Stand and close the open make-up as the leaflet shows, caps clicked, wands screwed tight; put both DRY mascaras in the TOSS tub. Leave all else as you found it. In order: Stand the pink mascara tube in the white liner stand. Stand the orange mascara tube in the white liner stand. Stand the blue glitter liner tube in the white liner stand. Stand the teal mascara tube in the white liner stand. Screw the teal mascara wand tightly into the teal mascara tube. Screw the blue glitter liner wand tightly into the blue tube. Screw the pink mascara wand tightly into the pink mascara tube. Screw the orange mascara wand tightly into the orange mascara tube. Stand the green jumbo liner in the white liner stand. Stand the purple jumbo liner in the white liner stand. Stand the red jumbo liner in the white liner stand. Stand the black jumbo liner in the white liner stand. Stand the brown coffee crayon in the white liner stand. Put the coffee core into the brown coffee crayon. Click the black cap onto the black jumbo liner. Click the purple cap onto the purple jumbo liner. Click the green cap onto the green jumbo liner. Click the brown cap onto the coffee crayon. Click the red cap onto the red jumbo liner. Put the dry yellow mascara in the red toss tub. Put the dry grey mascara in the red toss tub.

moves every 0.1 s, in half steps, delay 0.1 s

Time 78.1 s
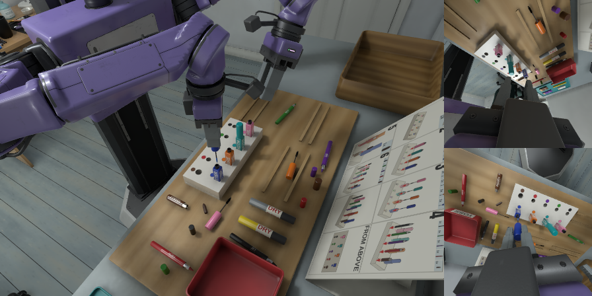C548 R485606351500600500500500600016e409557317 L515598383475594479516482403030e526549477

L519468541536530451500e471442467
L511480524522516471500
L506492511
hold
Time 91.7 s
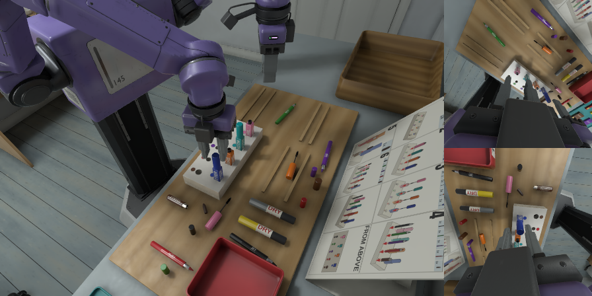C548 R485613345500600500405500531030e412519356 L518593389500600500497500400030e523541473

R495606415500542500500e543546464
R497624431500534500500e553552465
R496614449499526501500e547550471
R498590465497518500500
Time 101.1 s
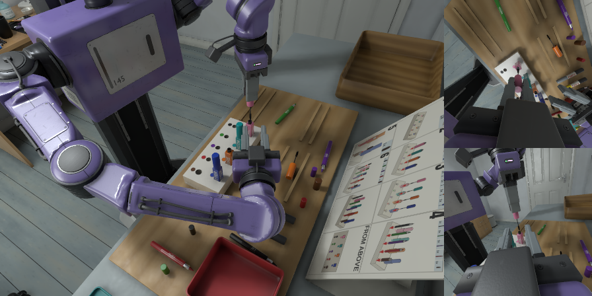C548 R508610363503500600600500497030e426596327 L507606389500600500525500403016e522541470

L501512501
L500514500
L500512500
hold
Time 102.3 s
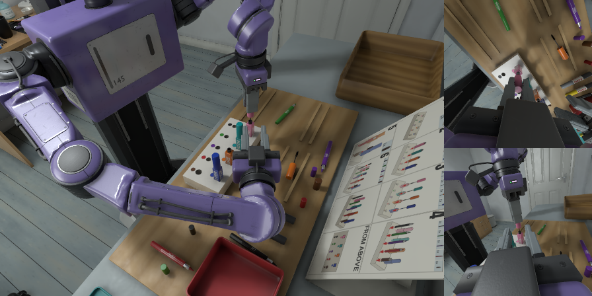C548 R508610363503500600600500497030e426596327 L507617389500600500525500403016e524544469

L500534500500548500500
L499518501500594500500e518540501
L500506500500630500500e521548507
L501506501500648500500
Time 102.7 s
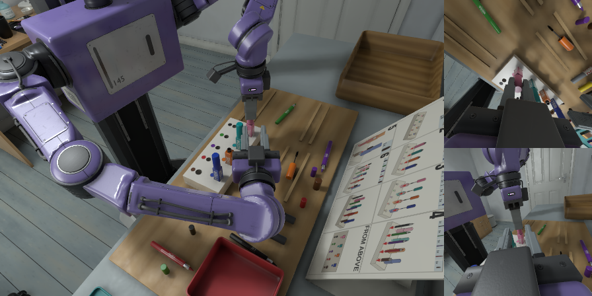C548 R508610363503500600600500497030e426596327 L507622389500600500485500401016e527551468

L503506500500654500500e520552505
L503504500500654500500
L500504500500654500500e516552501
L500504500500654500500
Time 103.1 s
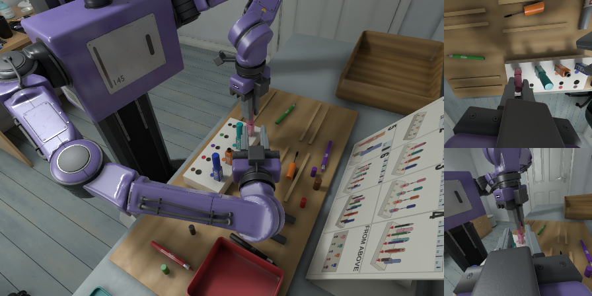C548 R508610363503500600600500497030e426596327 L507622389500600500415500447016e530558469

L500504500500654500500e511548500
L500504500500656500500
L500504500500656500500e510550498
L500504500500656500500
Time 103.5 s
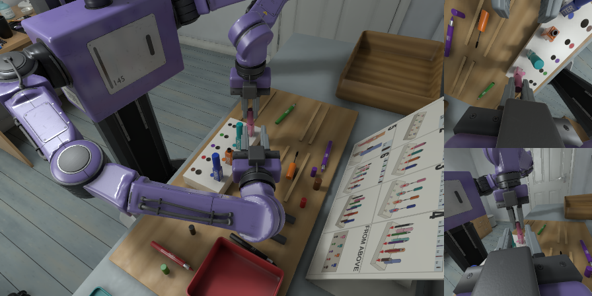C548 R508610363503500600600500497030e426596327 L507622389500600500405500532016e532565469

L500504500500654500500e507548498
L500504500500654500500
L500504500500654500500e504550496
L500504500500654500500
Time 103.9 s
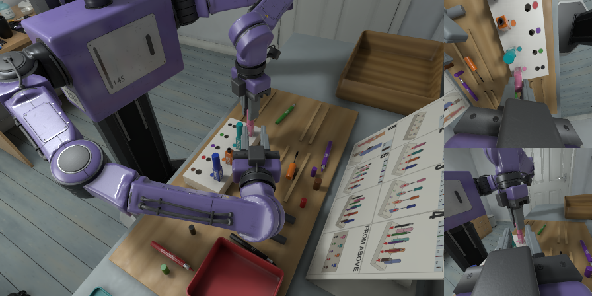C548 R508610363503500600600500497030e426596327 L507622389500600500453500588016e533571469

L500504500500656500500e503550494
L500504500500656500500
L499504501500656500500e498550490
L499504501500654500500
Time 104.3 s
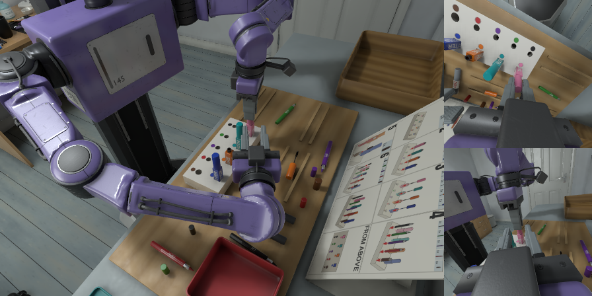C548 R508610363503500600600500497030e426596327 L507622389500600500538500593016e533578468

L500504503500654500500e496552490
L501504501500654500500
L501504501500656500500e493554490
L501504501501648499500
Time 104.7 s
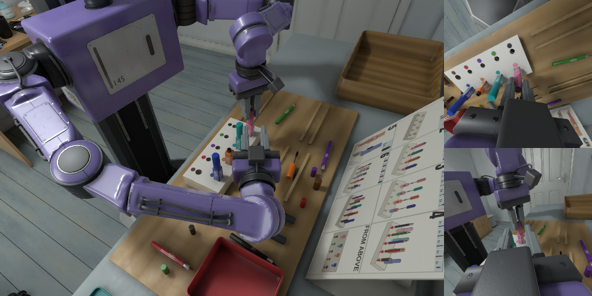C548 R508610363503500600600500497030e426596327 L507622389500600500598500521016e532588466

L501504501501608499500
hold
hold
hold
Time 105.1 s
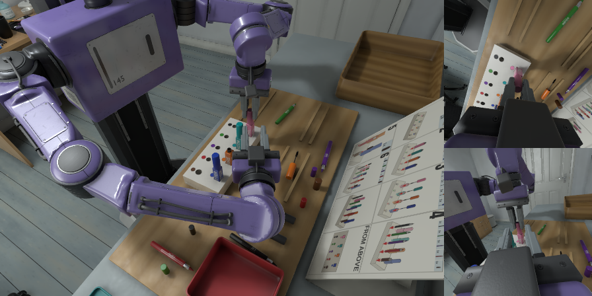C548 R508610363503500600600500497030e426596327 L507622389500600500597500474016e532592465

hold
hold
L501504501501500499514
hold
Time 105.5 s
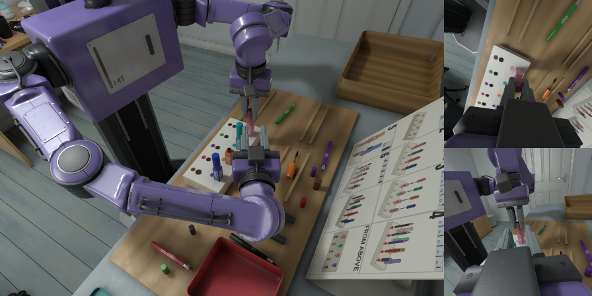C548 R508610363503500600600500497030e426596327 L507622389500600500597500474022e532592465

hold
hold
L497498500500476500500
L499496499500430500500e504480504
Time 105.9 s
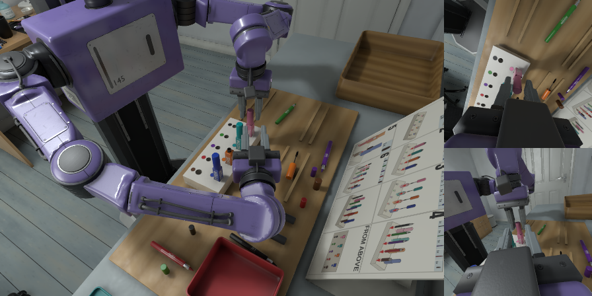C548 R508610363503500600600500497030e426596327 L507623389500600500597500474030e532592465

L500496500500388500500
L501496499500364500500e506458506
L500496500500354500500
L500498500500352500500e504456510
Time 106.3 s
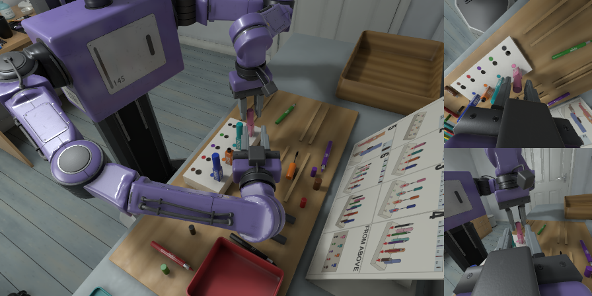C548 R508610363503500600600500497030e426596327 L507622389500600500594500533030e532587466

L500498500500352500500
L500500500500352500500e502460507
L500500500500352500500
L500500500499352499500e499460504
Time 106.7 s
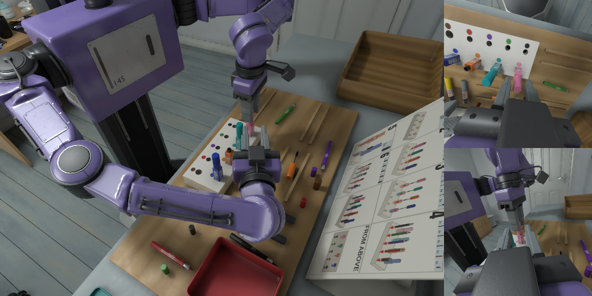C548 R508610363503500600600500497030e426596327 L507622389500600500528500596030e533578468

R500500500 L500500500499352499500
L500498500500352500500e497458506
L500498500500352500500
L500500500500352500500e496460504
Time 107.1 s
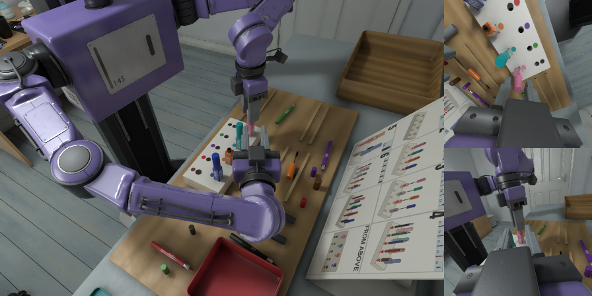C548 R508610363503500600600500497030e426596327 L507622389500600500456500590030e533572468

L500500500500352500500
L500500500500350500500e494464503
L500498500499350501500
L499498501500352500500e492462503
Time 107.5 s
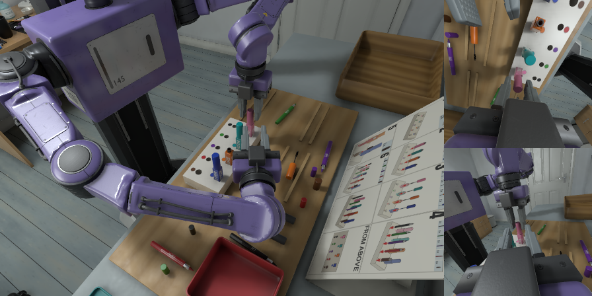C548 R508610363503500600600500497030e426596327 L507622389500600500401500517030e531564469

L499498501500352500500
L499500501500352500500e489460500
L500500500500352500500
L500500500500352500500e487458499
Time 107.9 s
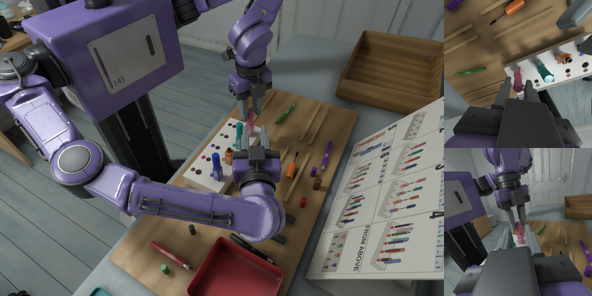C548 R508610363503500600600500497030e426596327 L507622389500600500422500438030e530557469

L500498500500352500500
L500498500500352500500e483456498
L500500500500376500500
L500500500500420500500
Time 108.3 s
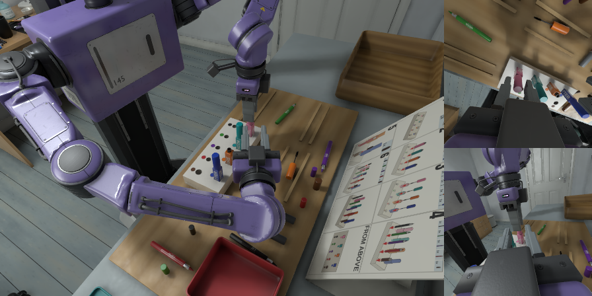C548 R508610363503500600600500497030e426596327 L507622389500600500492500400030e527550468

hold
hold
hold
hold
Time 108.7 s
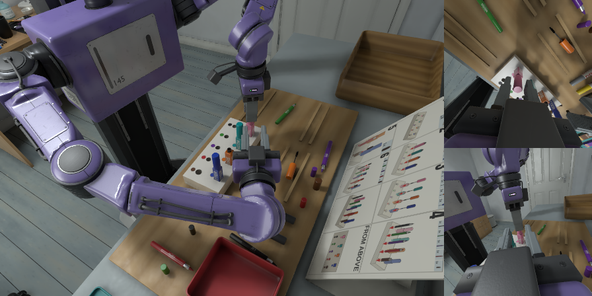C548 R508610363503500600600500497030e426596327 L507622389500600500509500400030e526548468

L500500500500502500470
hold
hold
hold
L500500500500506500500
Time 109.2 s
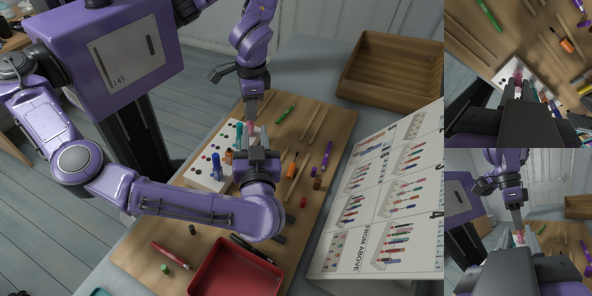C548 R508610363503500600600500497030e426596327 L507622389500600500508500400017e526548468

L500500500500546500500e510520504
L500502500500592500500
L500502500500628500500e520546508
L501502501500642500500
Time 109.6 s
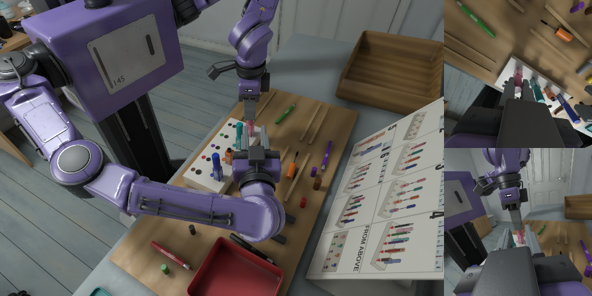C548 R508610363503500600600500497030e426596327 L507622389500600500469500405017e528552468

L501502501500646500500e517548505
L500502500500648500500
L500502500500648500500e514546502
L500502500500648500500
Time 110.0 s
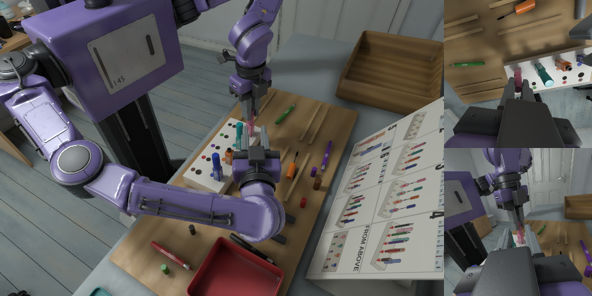C548 R508610363503500600600500497030e426596327 L507622389500600500413500450017e530558469

L501502501500648500500e510544498
L501502501500648500500e508544497
L501502501500648500500
L501502501501650499500e507544496
